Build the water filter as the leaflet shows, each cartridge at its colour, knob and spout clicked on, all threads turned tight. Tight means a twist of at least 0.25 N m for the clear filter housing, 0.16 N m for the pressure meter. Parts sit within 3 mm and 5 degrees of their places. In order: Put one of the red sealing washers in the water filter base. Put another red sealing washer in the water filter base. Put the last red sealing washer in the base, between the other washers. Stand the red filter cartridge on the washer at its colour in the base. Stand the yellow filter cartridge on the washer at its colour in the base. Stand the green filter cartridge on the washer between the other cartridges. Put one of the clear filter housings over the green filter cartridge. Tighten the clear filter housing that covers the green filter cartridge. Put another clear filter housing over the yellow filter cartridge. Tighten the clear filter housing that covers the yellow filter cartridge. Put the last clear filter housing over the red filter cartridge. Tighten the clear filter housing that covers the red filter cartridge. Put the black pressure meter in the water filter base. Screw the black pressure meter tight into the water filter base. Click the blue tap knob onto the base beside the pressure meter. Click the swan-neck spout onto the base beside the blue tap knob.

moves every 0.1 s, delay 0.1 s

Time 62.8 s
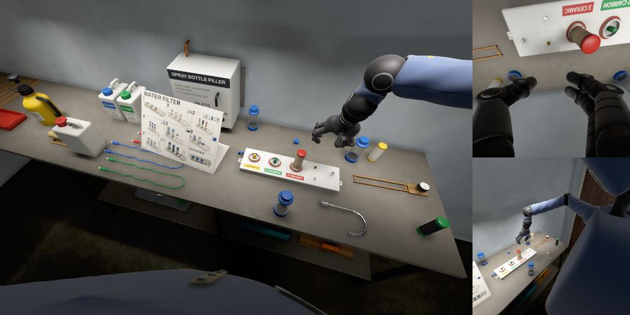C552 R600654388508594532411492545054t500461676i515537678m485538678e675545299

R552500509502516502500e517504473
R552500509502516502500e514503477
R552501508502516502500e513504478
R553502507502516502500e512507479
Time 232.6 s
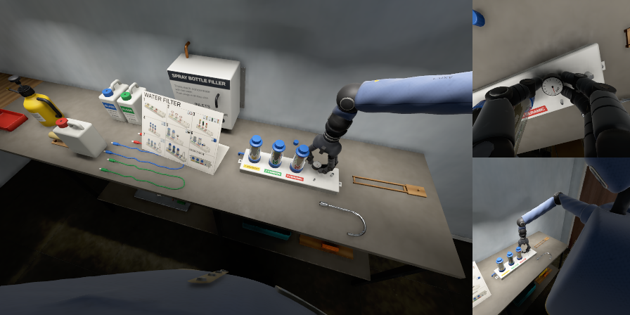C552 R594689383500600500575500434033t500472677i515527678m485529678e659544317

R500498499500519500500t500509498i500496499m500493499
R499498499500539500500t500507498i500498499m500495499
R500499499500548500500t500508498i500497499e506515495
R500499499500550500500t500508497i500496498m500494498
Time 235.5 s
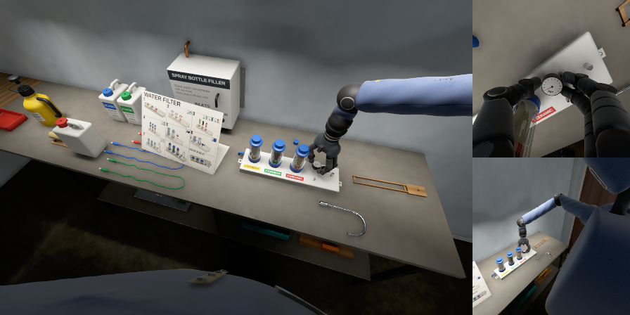C552 R594689383500600500557500418036t500470677i515529678m485529678e660547316

R499499499500491500500t500501500m500499500
Rt500504499i500497499m500497499
R499499500500503500500t500508497i500496498m500494498
R499499500501521500500
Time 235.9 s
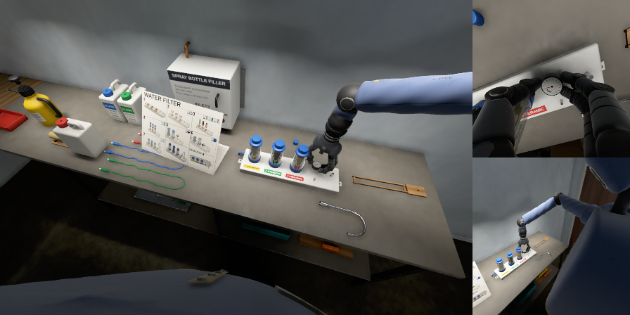C552 R594689383500600500575500434031t500472677i515525678m485527678e659545317

R500498499501540500500t500509497i500495498m500493498
R500498499500548500500t500510497i500493498m500492498e505514496
R501499499500550500500t500511497m500491498
R500498499500550500500t500512496i500492498m500490497
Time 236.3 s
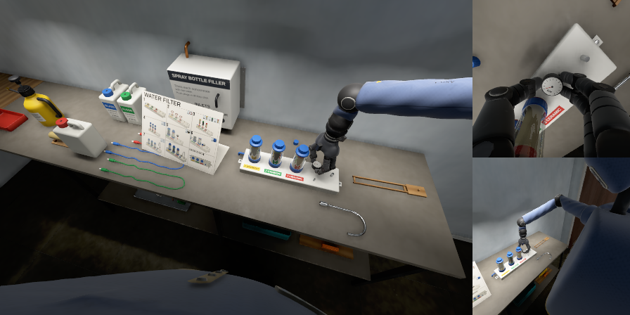C552 R595689383500600500535500406030t500473676i515525678m485527678e661549315

R500498498500549500500e505516494
R500499498500548500500
R500499498500548500500
R500498498500544499500t500509497i500494498m500493498e503511496
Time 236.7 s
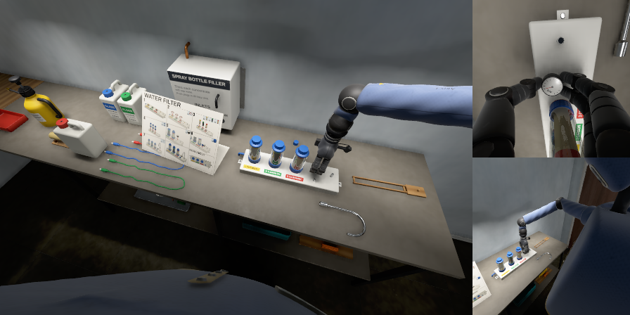C552 R595690382499600500454500411030t500473676i515525678m485526678e663556312

R500498498500527499500t500503499i500498499m500497499
R500498499500510500500t500499500i500501500m500501500
Rt500498500i500502500m500502500
Rt500497500i500503500m500503500
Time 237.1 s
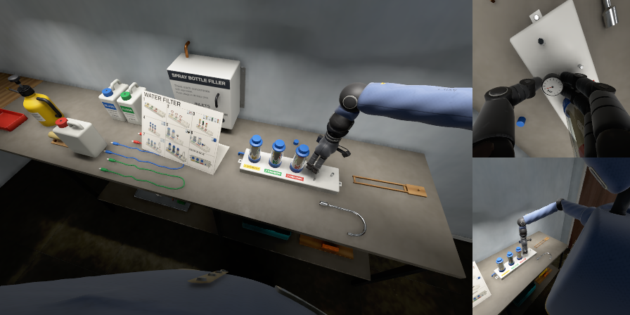C552 R595689382500600500427500432032t500472676i515526678m485528678e664559311

R499499499t500496500i500504500m500503500
Rm500503500
hold
Rt500499500i500502500m500501500
Rt500499500
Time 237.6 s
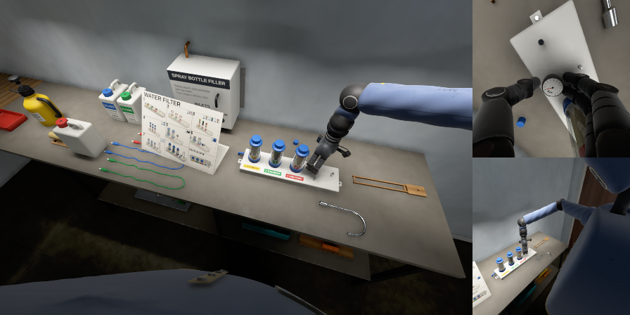C552 R595689382500600500427500432041t500468676i515530678m485532678e664559311

R499498499500496500500
R498498500500480500500t500499500
R498498500500462499500
R498498501500454499500e495487506
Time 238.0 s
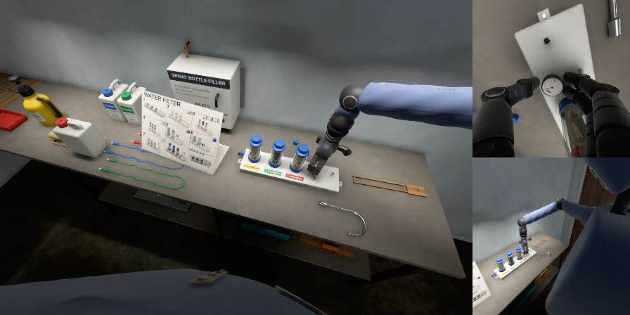C552 R595689382500600500443500418042t500467676i515532678m485532678e664558312

R498499501500452500500
R498499500500452500500
R498499499500451500500e495488507
R498498500500451500500t500504500i500495500m500495500
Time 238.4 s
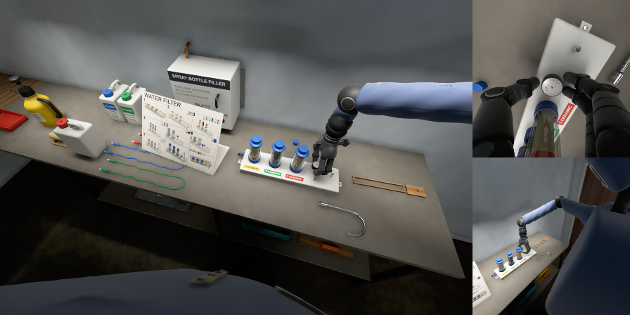C552 R595690383500600500512500401043t500467676i515532678m485532678e662553314

R498497500500450500500
R497497499500454500500t500504500i500495500m500495500e494485506
R498498499500472500500t500504500i500495500m500495500
R498499499500490500500t500504500i500496500m500499500
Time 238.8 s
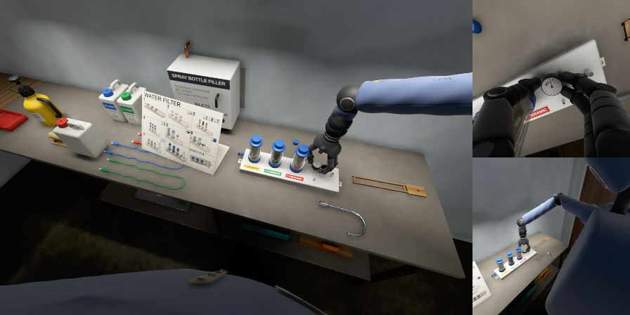C552 R594689383500600500570500428035t500470676i515527678m485528678e659545317

Rt500499500i500499500
R500499500500504500500t500504499i500497499m500496499
R500499500500522500500t500509497i500494498m500492498
R500499499501540500500t500512496i500492497m500490497
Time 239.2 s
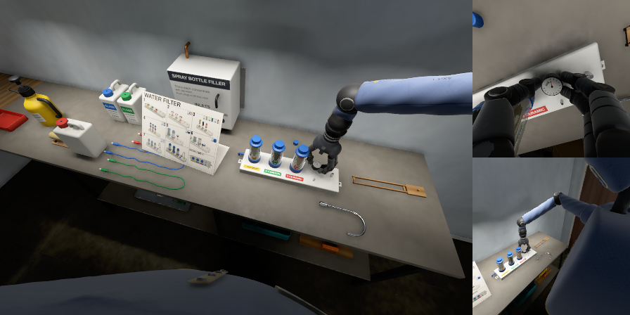C552 R594689383500600500574500433032t500471677i515525678m485527678e659545317

R500499499501548500500
R500499499500550500500t500511497i500492498m500490497e504515496
R500499499500550500500
R500499499500549500500
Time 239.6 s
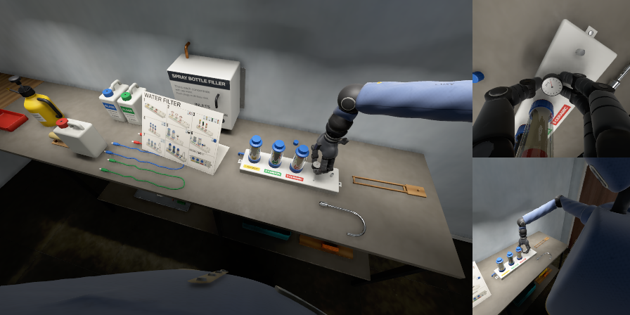C552 R595690383500600500516500401030t500473676i515524677m485526678e661551315

R500499499500548500500
R500499498500547500500e503513496
R500499498500544500500t500508497i500494498m500492498
R500499499500527499500t500503499i500498499m500497499
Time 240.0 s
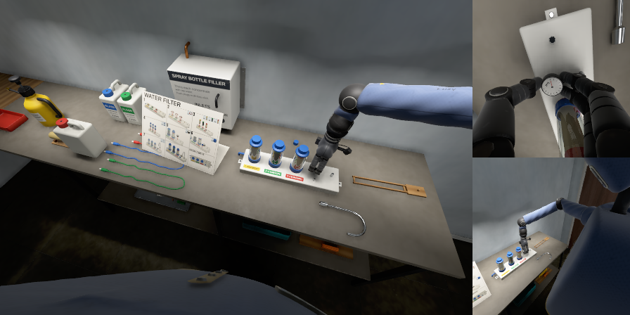C552 R595689382499600500439500421030t500473676i515524678m485527678e664557312

R500499499500509499500t500499500i500501500m500501500
R499499499t500498500i500502500m500502500
R499499499500500500500t500496500i500503500m500503500
Rt500496500i500504500m500503500
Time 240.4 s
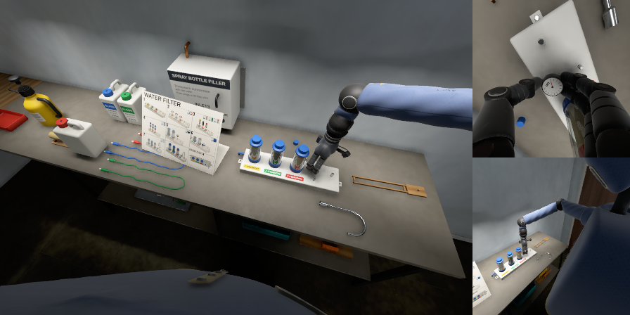C552 R595689382500600500427500432034t500471676i515526678m485529678e664559311

Rm500503500
Ri500503500m500501500
Rt500499500i500502500
Ri500502500
Rt500499500
hold
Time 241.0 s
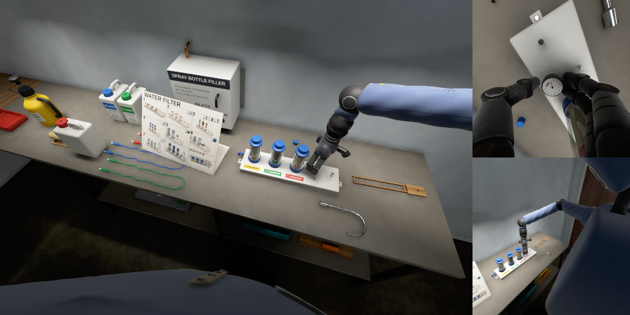C552 R595689382500600500427500432042t500467676i515532678m485532678e664559311

hold
R499498500500480500500
R499498500500460500500
R498498501500453500500e496487505
R497498501500452500500
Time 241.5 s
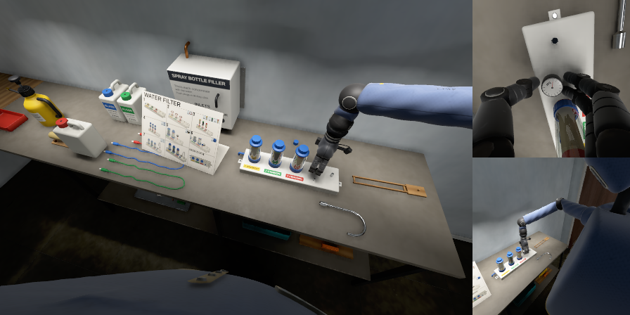C552 R595689382500600500458500409042t500467676i515532678m485532678e664557312

R497498500500451500500
R498499499500451500500e495488507
R498498500501451500500t500504500i500496500m500495500
R498498500500450500500
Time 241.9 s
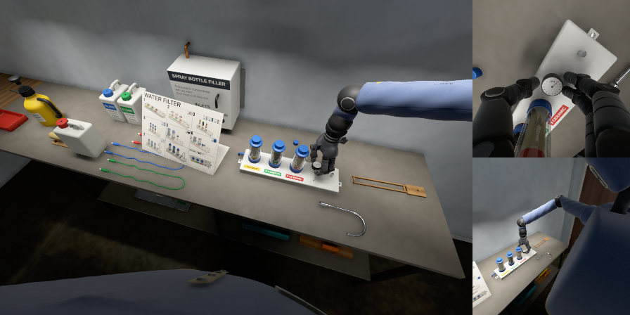C552 R595690383500600500522500402042t500467676i515532678m485532678e661551315

R498498500500453500500t500504500i500496500m500495500e494486506
R498498499500471500500t500504500i500496500m500495500
R498498499t500504500i500496500m500500499
Rt500499500i500496500
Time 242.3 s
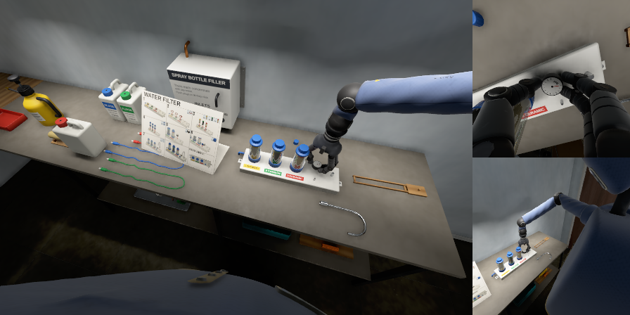C552 R594688383500600500576500434033t500471676i515527678m485527679e659544317

R499499500500504500500t500502500i500499500m500496499
R500499500500521500500t500507498i500496499m500492499
R500499499500540500500t500509497i500495498m500491498
R500499499500548499500m500491498
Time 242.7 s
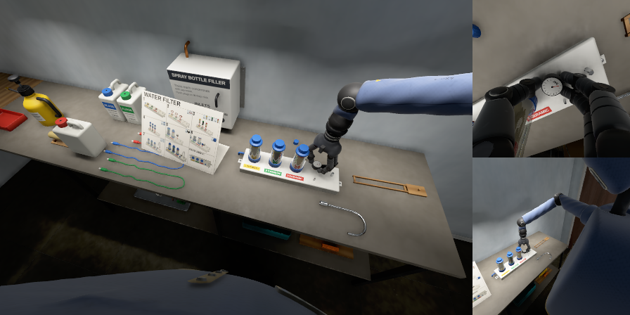C552 R595689383499600500559500420031t500472677i515525678m485527678e660546317

R500499499500550499500t500509497i500495498
R500499499501549500500t500510497i500494498m500490497e504513496
R500498499501548500500t500511497m500489497
R500499498500548500500
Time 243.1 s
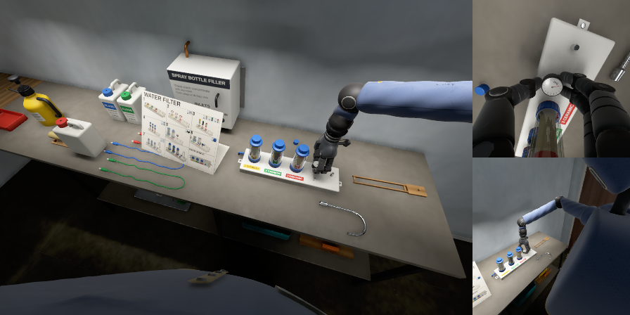C552 R595689383500600500489500401030t500473676i515525677m485527678e662553314

R500499498500548500500t500510497
R500499498500544500500t500508498i500495499m500492498e502512497
R500498499500528500500t500502499i500498499m500497499
R499498499t500499500i500501500m500501500
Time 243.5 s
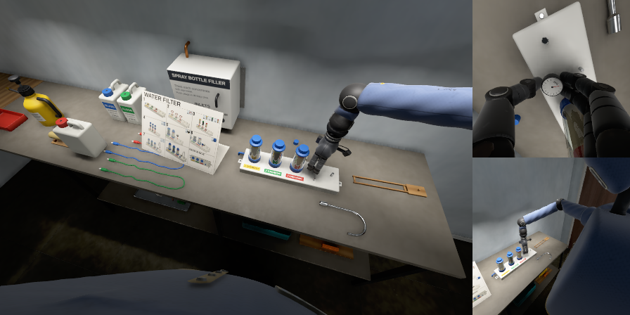C552 R595689382499600500430500429030t500473676i515525677m485527678e664558312

R499499499t500498500i500502500m500502500
Rt500497500i500503500m500503500
Rt500496500i500504500m500504500
hold
Rt500498500i500503500
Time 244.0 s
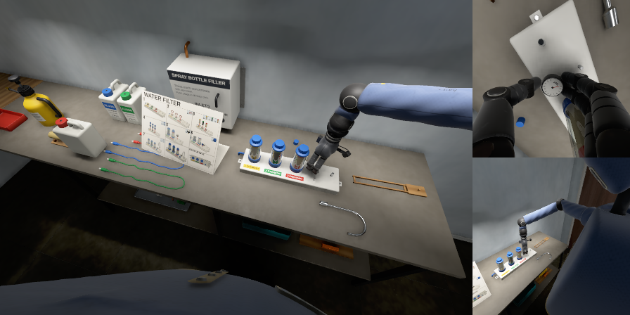C552 R595689382499600500427500431037t500469676i515528678m485531678e664558311

Rt500499500
Rt500499500i500502500
R499498499500497499500
R499498500500480499500
R498498501500462500500
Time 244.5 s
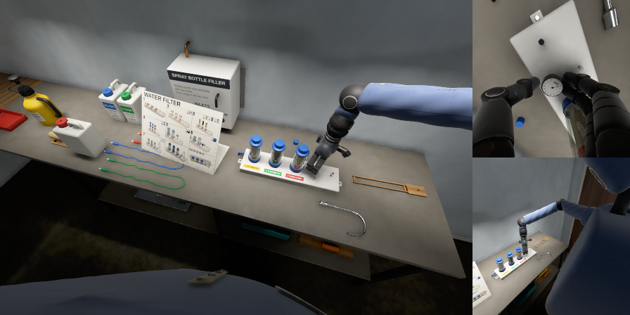C552 R595689382500600500428500431042t500467676i515531678m485532678e664558312

R498498501500454500500
R498499500500453500500e495487506
R498499500500452500500
R498498500500451500500
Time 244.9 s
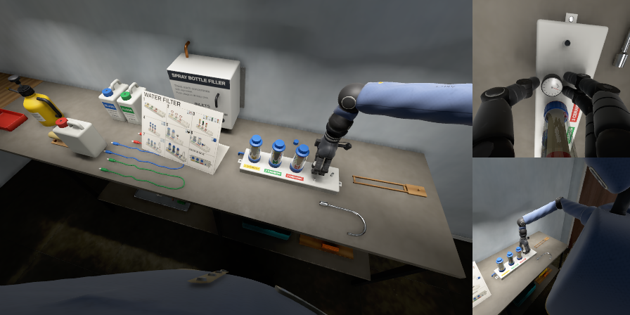C552 R595690382500600500485500401043t500467676i515532678m485532678e662554314

R498499499500450500500t500505500i500495500m500494499
R498498500500450500500i500491500e495485506
R498498500500454500500t500505500i500496500m500495500
R498498499500471500500t500505500i500496500m500500501
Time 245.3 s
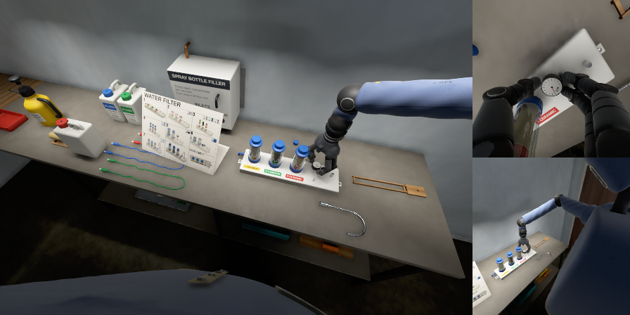C552 R595690383500600500556500417035t500470676i515528678m485529678e660548316

R498498499t500502500i500499500m500499500
Rt500505498i500495499m500495498
R499499499500504500500t500507497i500494498m500493497
R499498499500521500500m500494498
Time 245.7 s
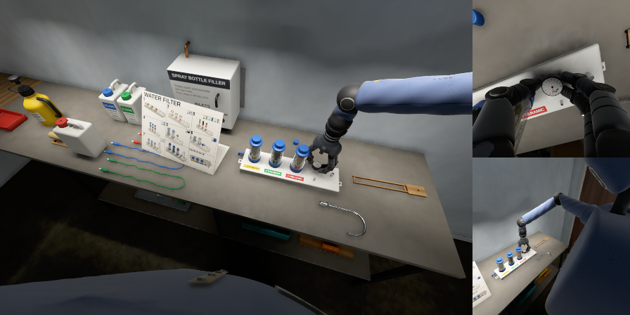C552 R594689383500600500576500435032t500472677i515526678m485528678e659545317

R500498499500540500500t500508498i500494499m500493499
R500498499500549500500
R500498499500550500500t500510497i500493498m500492498e504513496
R500499499500549499500t500511497i500492498m500491498
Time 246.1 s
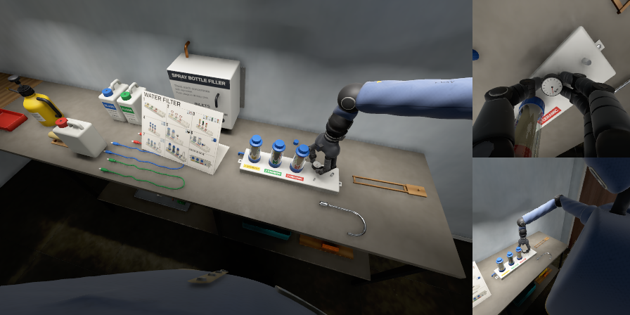C552 R595689383499600500535500406030t500473676i515525678m485527678e661550315

R500499499500548499500m500491497
R500498498500548500500
R500499498501548500500e504514495
R500499498501545500500t500508497i500494498m500493498
